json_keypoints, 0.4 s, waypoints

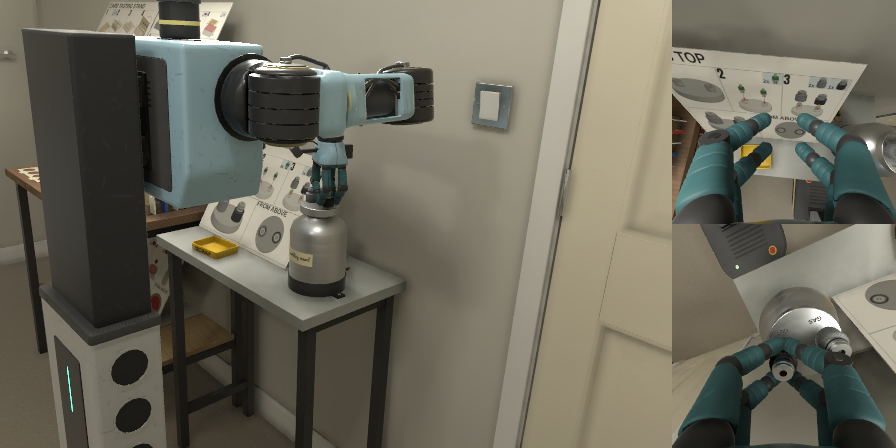R 446 77 223, 0 0 -100, 35 94 0, 0, tips 20 -6 129, 19 6 130, -19 6 130, -19 -6 130. L 456 346 316, 53 5 -85, 9 -100 0, 26, tips 19 21 131, 19 -21 131, -19 -21 131, -19 21 131. Base. Camera -413 -844 588, 66 68 -32, 73 -68 4
{"right": {"points": [446.2, 76.5, 343.0, 442.9, 67.1, 223.0, 449.9, 85.9, 223.0], "thumb": [19.6, -6.3, 129.0], "index": [18.6, 5.8, 129.7], "middle": [-18.6, 5.5, 129.7], "ring": [-18.6, -6.4, 129.8]}, "left": {"points": [392.1, 340.0, 417.7, 457.6, 322.7, 316.0, 453.6, 368.3, 316.0], "thumb": [18.6, 20.9, 131.2], "index": [18.6, -21.0, 131.1], "middle": [-18.6, -21.0, 131.1], "ring": [-18.6, 21.0, 131.1]}, "base": [0.0, 0.0, 0.000]}

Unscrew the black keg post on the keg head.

{"right": {"points": [445.4, 75.8, 344.5, 451.7, 67.9, 224.5, 438.8, 83.2, 224.5], "thumb": [18.7, 2.4, 124.5], "index": [18.6, -9.6, 121.3], "middle": [-18.6, -9.7, 120.7], "ring": [-18.6, 10.1, 120.6]}, "left": {"points": [392.1, 339.2, 418.0, 457.5, 321.9, 316.2, 453.5, 367.7, 316.3], "thumb": [18.6, 20.5, 131.3], "index": [18.6, -20.9, 131.4], "middle": [-18.6, -20.9, 131.4], "ring": [-18.6, 20.9, 131.4]}, "base": [-0.1, -0.1, 0.000]}
